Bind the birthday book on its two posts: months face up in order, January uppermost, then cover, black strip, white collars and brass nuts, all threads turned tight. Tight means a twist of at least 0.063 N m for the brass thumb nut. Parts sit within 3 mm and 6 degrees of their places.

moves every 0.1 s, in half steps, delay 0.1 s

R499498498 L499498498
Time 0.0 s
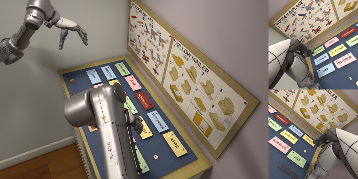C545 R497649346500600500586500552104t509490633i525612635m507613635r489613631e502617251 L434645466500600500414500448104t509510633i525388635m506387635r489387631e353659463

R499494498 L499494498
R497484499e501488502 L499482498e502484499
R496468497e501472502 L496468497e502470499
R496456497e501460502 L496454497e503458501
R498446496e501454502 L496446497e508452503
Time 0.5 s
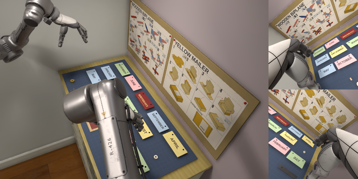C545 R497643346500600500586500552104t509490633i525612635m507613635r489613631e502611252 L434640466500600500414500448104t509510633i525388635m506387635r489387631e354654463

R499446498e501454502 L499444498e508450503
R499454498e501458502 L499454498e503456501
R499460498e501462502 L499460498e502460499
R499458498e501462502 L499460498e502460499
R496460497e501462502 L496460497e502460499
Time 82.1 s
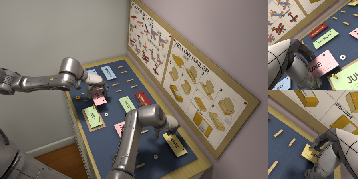C545 R552702380499600500589501545066t512510634i526592636m507593636r489544571e491652288 L465699434500600500411500455054t513485634i526415635m507415636r489456569e359677427

R556526478
R534524487
R515518495
hold
R497500499
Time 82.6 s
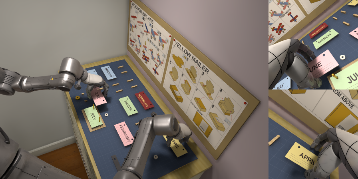C545 R562708377500600500589500545066t512510634i526592636m507593636r489544571e492651289 L465699434500600500411500455054t513485634i526415635m507415636r489456569e359677427

hold
hold
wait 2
R495498503 L496500502
hold
hold
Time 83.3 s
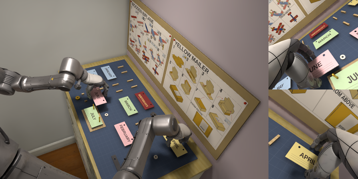C545 R561708377500600500589500545066t512510634i526592636m507593636r489544571e492651289 L465699434500600500411500455054t513485634i526415635m507415636r489456569e359677427

hold
L496498488
L495498471
L491498446
L489500425
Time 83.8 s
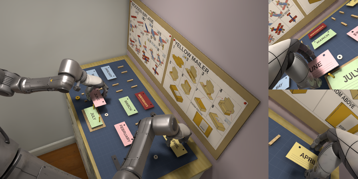C545 R561708377500600500589500545066t512510634i526592636m507593636r489544571e492651289 L464699428500600500411500455054t513485634i526415635m507415636r489456569e359678423

L488502414e503512458
L487502417e504506478
L489506438e505500502
L493508463e505498506
L496508484e504498503
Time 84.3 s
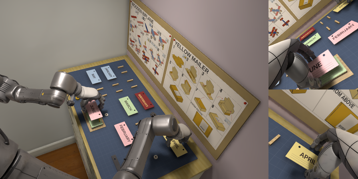C545 R561708377500600500589500545066t512510634i526592636m507593636r489544571e492651289 L462701410500600500411500455054t513485634i526415635m507415636r489456569e358680418

L497506495
R498496501 L497508499
L496510502
hold
hold
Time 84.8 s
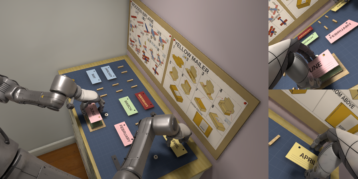C545 R561707377500600500589500545066t512510634i526592636m507593636r489544571e492651290 L462703410500600500411500455054t513485634i526415635m507415636r489456569e358680418

hold
L498504501
L497512499
L497518499
L496520502
L496522502
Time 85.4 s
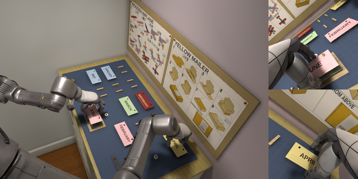C545 R561707377500600500589500545066t512510634i526592636m507593636r489544571e492651290 L462706410500600500411500455054t513485634i526415635m507415636r489456569e356680417

L497522499
L497516499
L497510499
hold
hold
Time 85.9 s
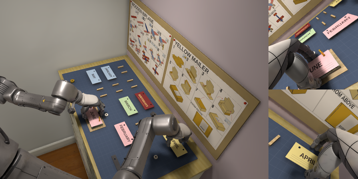C545 R561707377500600500589500545066t512510634i526592636m507593636r489544571e492651290 L462710410500600500411500455055t513486634i526415635m507415636r489456569e355680417

hold
Lt500499500i499500500
Lt500499500i500500501m500501500
Lt500501500i500499500m500499500
hold
L498498501t500502500i500499499m500498500
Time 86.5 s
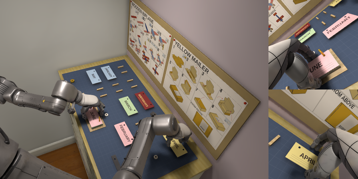C545 R561707377500600500589500545066t512510634i526592636m507593636r489544571e492651290 L462710410500600500411500455056t512486634i526414636m507414636r489456569e355680417

L498496501i500498500m500498500
L498486505t499505500i500494500m500494500
L496476513t499503500r500500501
L492468538
L489466564r500500501
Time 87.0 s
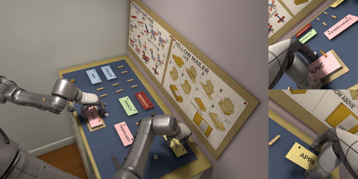C545 R561707377500600500589500545066t512510634i526592636m507593636r489544571e492651290 L462706414500600500411500455066t512490634i526408635m507408636r489456570e355680419

L488470587r500500501e492482560
L484478602e485476568
L483488609e480474566
L484492606e480472562
L484496606
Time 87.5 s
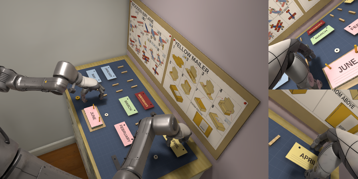C545 R561707377500600500589500545066t512510634i526592636m507593636r489544571e492651290 L458702440500600500410500455066t512490634i526408635m507408636r489456571e350674435

L484498606
L483504609
R497498499 L482506607
L484508606
L486510606
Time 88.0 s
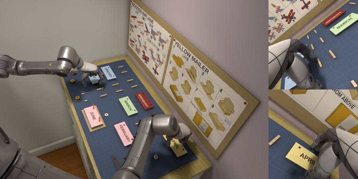C545 R561707377500600500589500545066t512510634i526592636m507593636r489544571e492651289 L454703468500600499410500456066t512490634i526408635m507408636r489456571e344666448

L486512597
L485514581
L489514555
L494514532
L497508513
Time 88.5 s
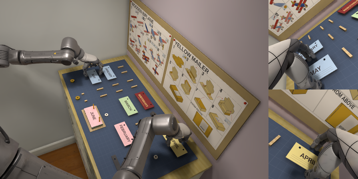C545 R561707377500600500589500545066t512510634i526592636m507593636r489544571e492651289 L451707487500600499410500456066t512490634i526408635m507408636r489456571e343661455

hold
hold
L499498498
hold
hold
L498496496
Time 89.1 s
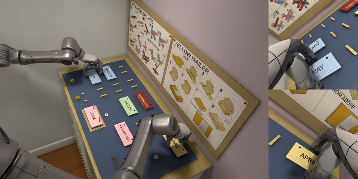C545 R561707377500600500589500545066t512510634i526592636m507593636r489544571e492651289 L451708488500600500411500455066t512490634i526408635m507408636r489456571e343661455

hold
L499498498
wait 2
L499506498
L499516498
L499520498
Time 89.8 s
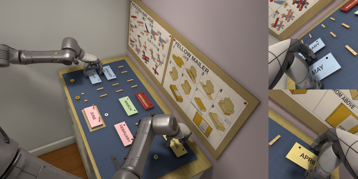C545 R561707377500600500589500545066t512510634i526592636m507593636r489544571e492651289 L451709488500600500411500455066t512490634i526408635m507408636r489456571e343661454

L499518498
L499512498
L497506499
L497502499
hold
